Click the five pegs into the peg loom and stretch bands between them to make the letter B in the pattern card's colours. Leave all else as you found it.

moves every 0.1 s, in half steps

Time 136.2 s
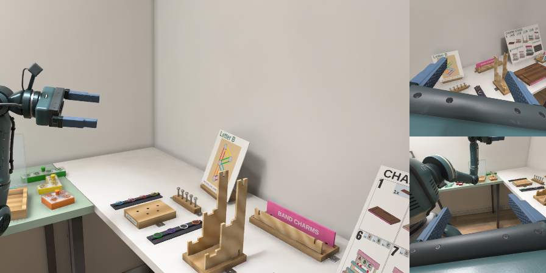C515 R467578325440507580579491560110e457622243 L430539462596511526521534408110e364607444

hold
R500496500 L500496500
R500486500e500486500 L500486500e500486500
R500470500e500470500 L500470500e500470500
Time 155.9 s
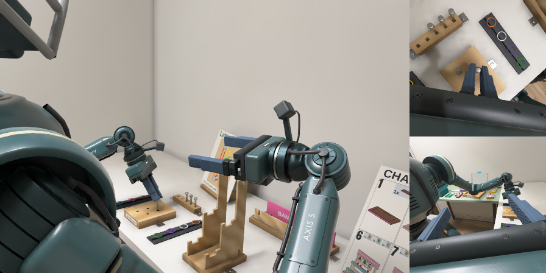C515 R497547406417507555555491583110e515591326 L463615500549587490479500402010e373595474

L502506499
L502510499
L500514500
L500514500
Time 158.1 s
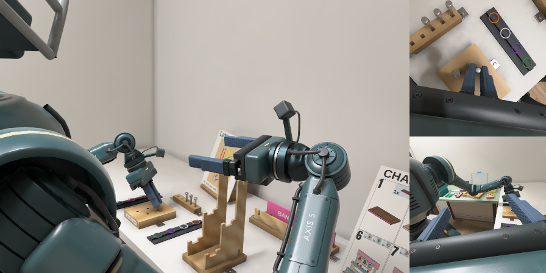C515 R497547406417507555555491583110e515591326 L463620500549587490479500402010e372597473

hold
L500496500499500498510
hold
hold
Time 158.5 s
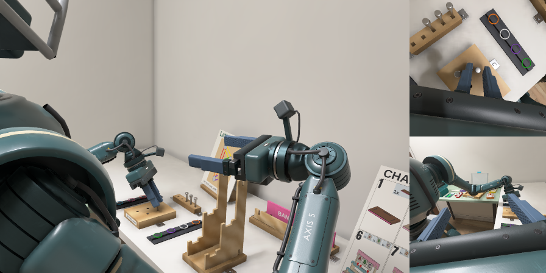C515 R497546406417507555555491583110e515591326 L463619500549586490479500402020e372596473

hold
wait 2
L500486500e506500500
L503472503e513496506
L517464520e529486518
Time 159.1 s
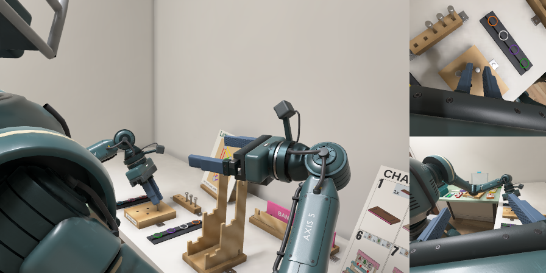C515 R497546406417507555555491583110e515591326 L463616500549586490479500402020e373596474

L534466537501500502500e551480525
L555482556
L565500567
L566508571
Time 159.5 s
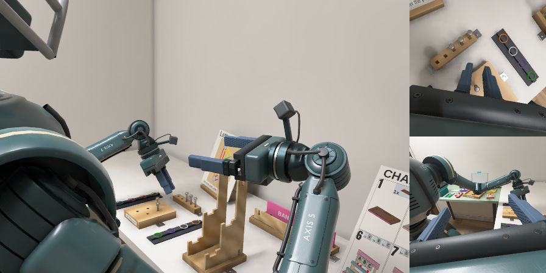C515 R497547406417507555555491583110e515591326 L473612511549587489479500402020e387591479

L562510566
L547508552
L530506534
L514504516
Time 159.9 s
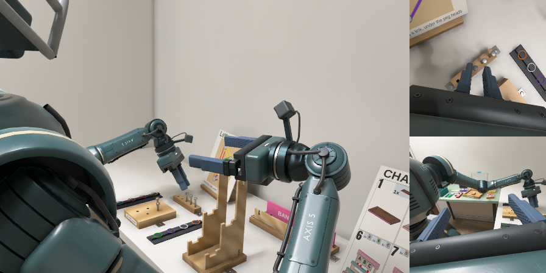C515 R498547406417507555555491583110e515591326 L483613521549587489478499402020e400584481

hold
hold
L499512498
L499524498
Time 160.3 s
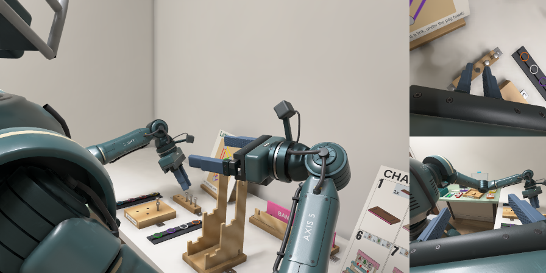C515 R497546406417507555555491583110e515591326 L484614522549587489479500402020e401584481

L499530498
L499528498
L499516498
hold
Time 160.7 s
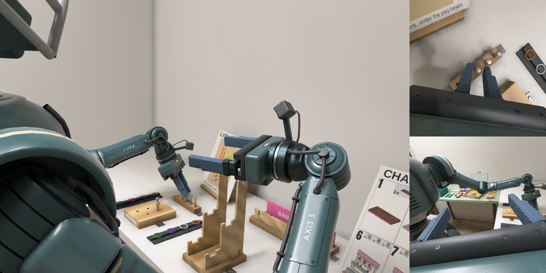C515 R497547406417507555555491583110e515591326 L484620522549587489479500402020e400586480

L500500500
L500500500500500500480
hold
hold
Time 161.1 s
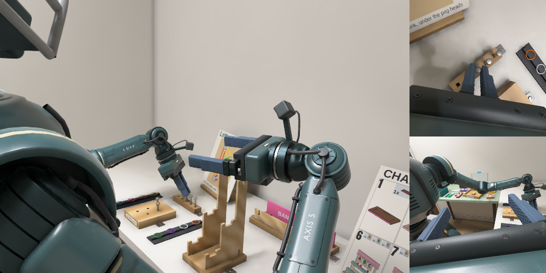C515 R497547406417507555555491583110e515591326 L484620522549587489479500402011e400586480

hold
hold
hold
L500486500e504500499
L497468499e503496501
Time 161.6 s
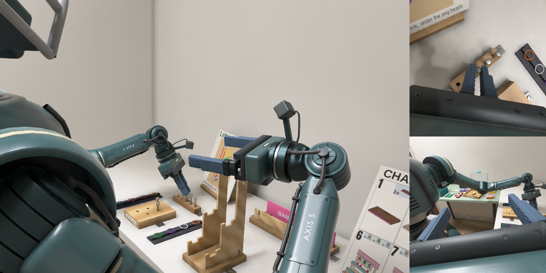C515 R497547406417507555555491583110e515591326 L484618521549586489479500402010e400586480

L495446497e498490507
L489434491
L468446467
L443472443
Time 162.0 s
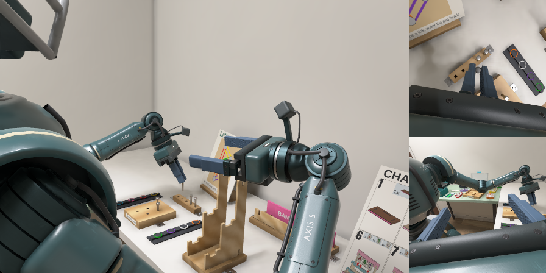C515 R498547406417507555555491583110e515591326 L479606517549587490479501402010e397585482

L431492432
L428500429e417534479
L427502427e420530474
L430504429e419522472
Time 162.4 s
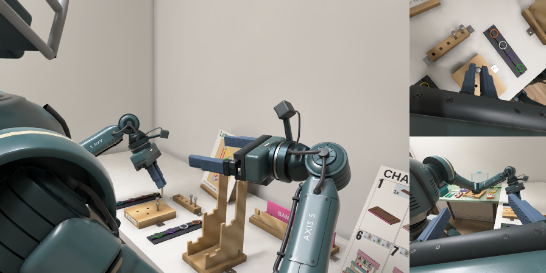C515 R497546406417507555555491583110e515591326 L464606502549587490479501402010e379592478

L440520440e427518472
L453538455e439520470
L475542475
L491534492
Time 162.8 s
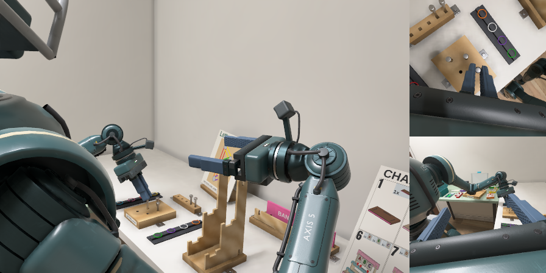C515 R497546406417507555555491583110e515591326 L456613494549587490479500402010e366596472

L499520498
L500508500
hold
hold
L500506500
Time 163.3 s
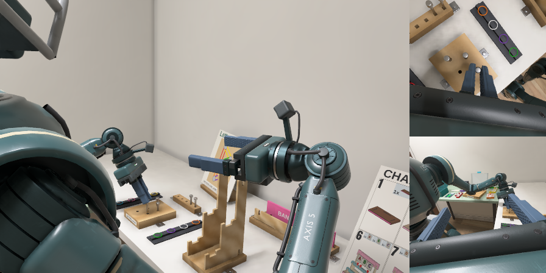C515 R497546406417507555555491583110e515591326 L455614494549587490479500402010e365597471

L500510500
L500514500
L500514500
L500510500
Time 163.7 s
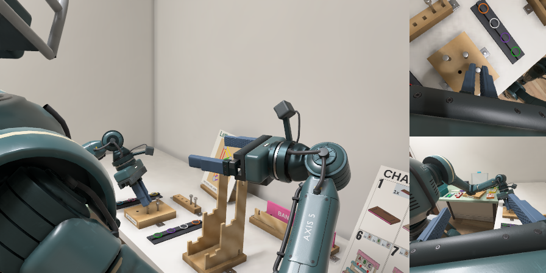C515 R497547406417507555555491583110e515591326 L456617494549587490479501402010e365597470

hold
hold
L500510500
L500516500
L500522500
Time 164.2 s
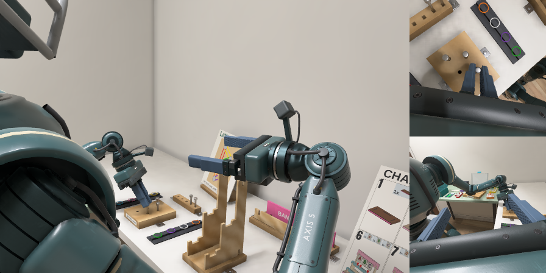C515 R497546406417507555555491583110e515591326 L455618494549586490479501402010e365597470

L499524498
L497526499
L497530499
hold
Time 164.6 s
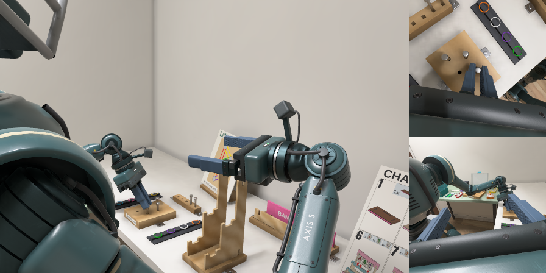C515 R497546406417507555555491583110e515591326 L456619494551586490479502402010e364598469

L497528499497500505500
hold
hold
L499514498
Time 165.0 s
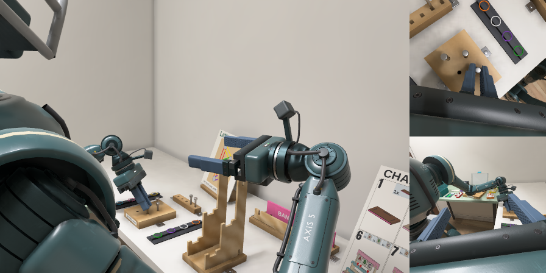C515 R497546406417507555555491583110e515591326 L456620494551586490479501402011e364598469

L500506500
L500502500
L500496500
hold
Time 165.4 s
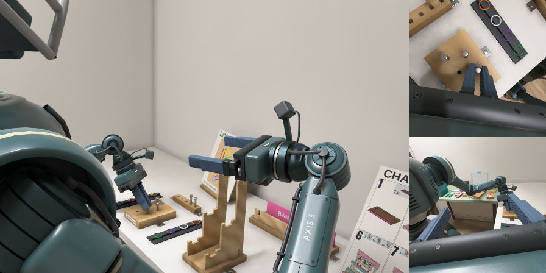C515 R497547406417507555555491583110e515591326 L456620494549587489479500402011e364598470

hold
hold
L500496500500500500510
hold
hold
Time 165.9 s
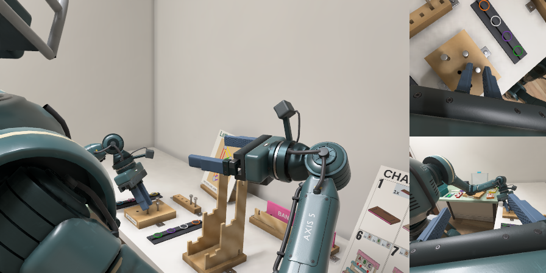C515 R497546406417507555555491583110e515591326 L456619494549587489479500402021e364597470

hold
hold
hold
L500488500
L503472501e510496505
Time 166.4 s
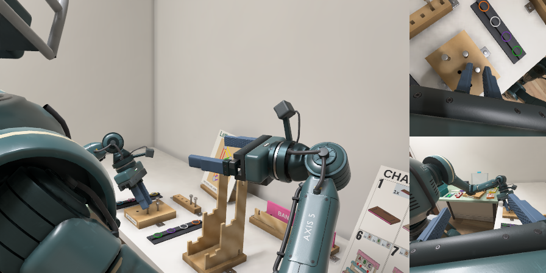C515 R497546406417507555555491583110e515591326 L456617494549587489479500402021e364597470

L517462513e528492516
L537462528e549488526
L559480543e568488528
L574498551e582488523
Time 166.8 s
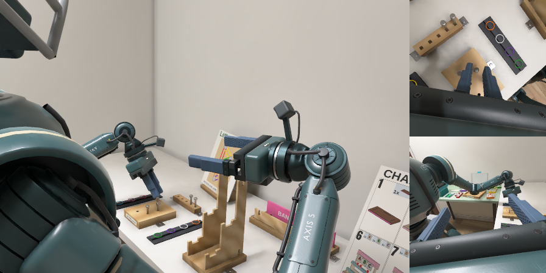C515 R497547406417507555555491583110e515591326 L463611500549587489479500402021e375595475

L580508555e585484520
L578508556e585478516
L576508557e584474512
L572508552
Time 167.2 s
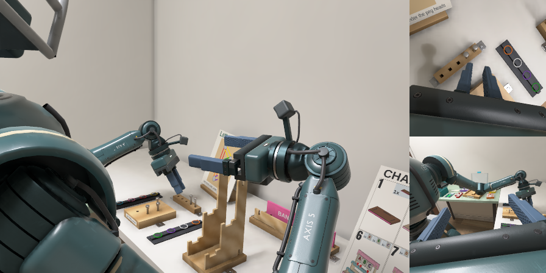C515 R497547406417507555555491583110e515591326 L482613513549587488478499402021e393590479

L553506539
L534504525
L515504512502498499500
L506502504
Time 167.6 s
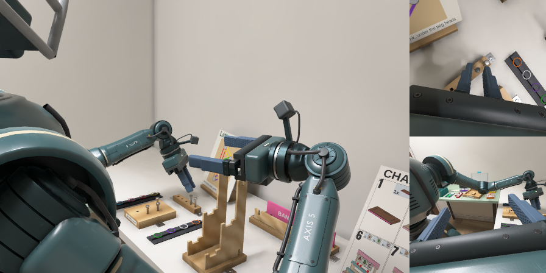C515 R497547406417507555555491583110e515591326 L488614517549587489479499402021e403586480

L500500500502500499500
hold
hold
L500514500
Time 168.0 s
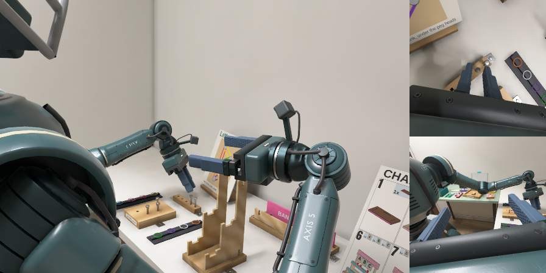C515 R497546406417507555555491583110e515591326 L488614517549587490479500402021e402586480

L499526498
L499532498
L499526498
L499516498
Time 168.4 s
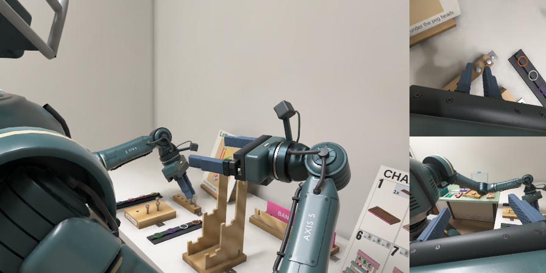C515 R497547406417507555555491583110e515591326 L488620517549587489479500402021e402588479

L500506500
hold
hold
L500500500500500500480
hold
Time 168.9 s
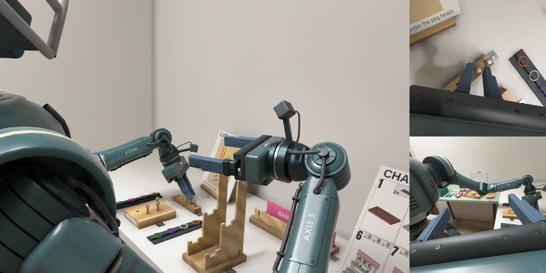C515 R497547406417507555555491583110e515591326 L488620517549587490479500402021e402588479

hold
hold
hold
hold
L498482501
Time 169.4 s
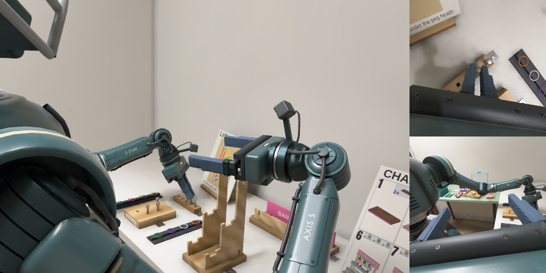C515 R497547406417507555555491583110e515591326 L488620517549587490479500402010e402588479

L496462499
L488438496e494490508
L473430488
L441450475
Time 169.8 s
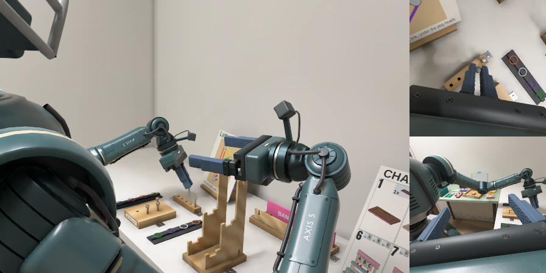C515 R498547406417507555555491583110e515591326 L485608516549587490479501402010e399586480

L411482462
L397498457e399530488
L399504456e399526481
L409516461e406520477
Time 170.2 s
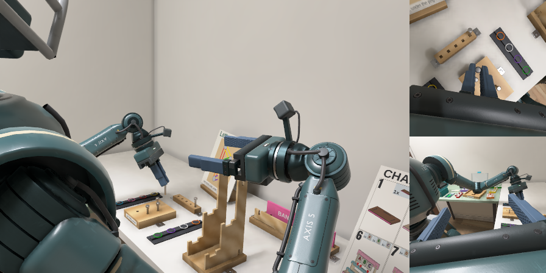C515 R497547406417507555555491583110e515591326 L465606507549586490479501402010e379591478

L423532467
L453540480
L483540493
L500526500
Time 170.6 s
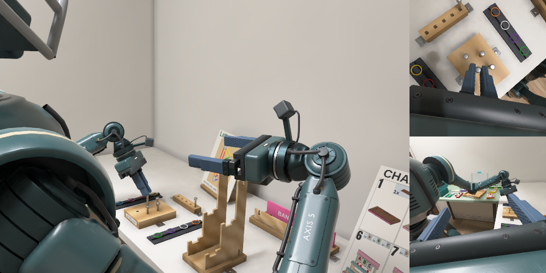C515 R497546406417507555555491583110e515591326 L454613503549586490479501402010e366594474

hold
hold
hold
L500506500
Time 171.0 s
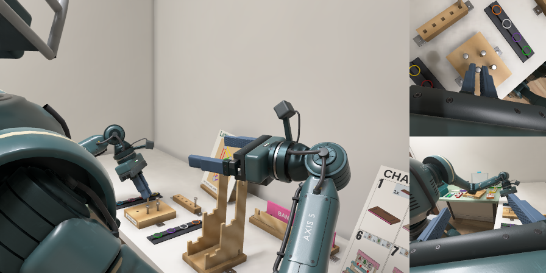C515 R497547406417507555555491583110e515591326 L454615503549587490479501402010e366595473

L500510500
L500514500
L500514500
L500510500
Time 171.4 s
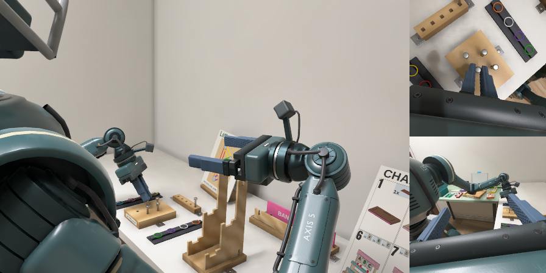C515 R497546406417507555555491583110e515591326 L454617503549586490479501402010e366595473

hold
hold
L500510500
L500516500
L499522498
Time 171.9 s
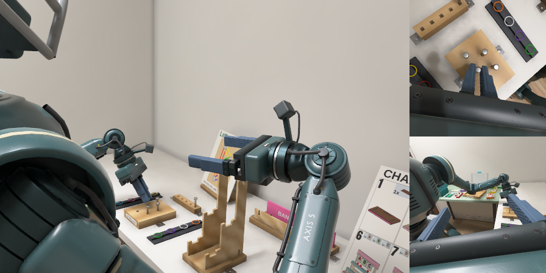C515 R497546406417507555555491583110e515591326 L454618503549586490479501402010e366595473

L497524499
L497526499499500503500
L497530499
L497530499
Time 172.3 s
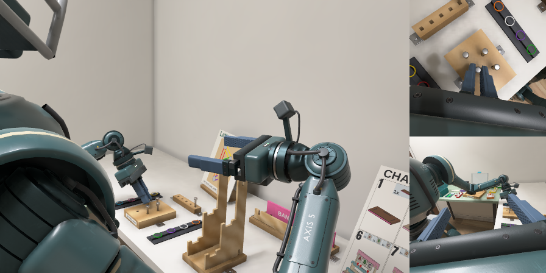C515 R497546406417507555555491583110e515591326 L454619503551586490479501402010e365596472

hold
hold
L498514501
L500506500
L500502500
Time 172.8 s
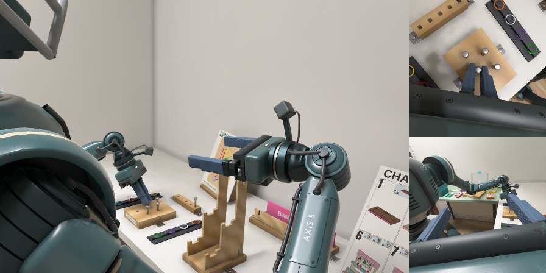C515 R497547406417507555555491583110e515591326 L454620503550586490479501402011e365596472

L500496500
hold
hold
hold
L500496500500500500510
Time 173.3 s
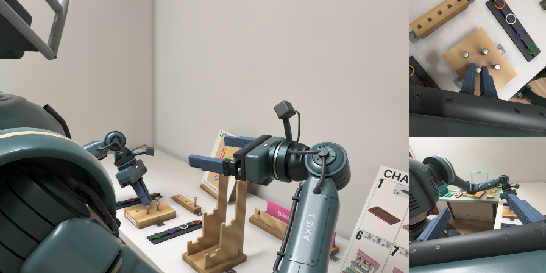C515 R497546406417507555555491583110e515591326 L454620503549587490479500402011e366596472

hold
hold
hold
hold
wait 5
